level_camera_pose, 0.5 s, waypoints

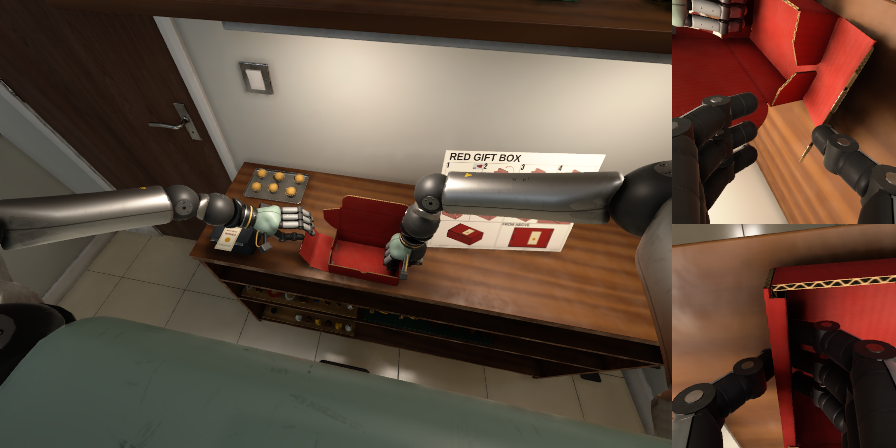R 188 673 331, 2 100 6, -98 0 21, 3, tips 0 -11 142, 23 10 145, 0 10 145, -23 10 145. L -90 599 394, 81 57 12, -57 82 -7, 41, tips 0 31 145, 23 -28 147, 0 -28 146, -23 -28 146. Base. Head 11 55. Camera 707, 0 82 57, 100 0 0
R547668333502600506402500521003t500500500i500500500m500500500r500500500 L477650348581557512443582493041t500500500i500500500m500500500r500500500 B500500500 E500500

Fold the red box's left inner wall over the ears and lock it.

R547670333502600505402501522000t500524487i500491497m500487495r500486495 L493645345591540512460592495038t500497499i500500499 E499499
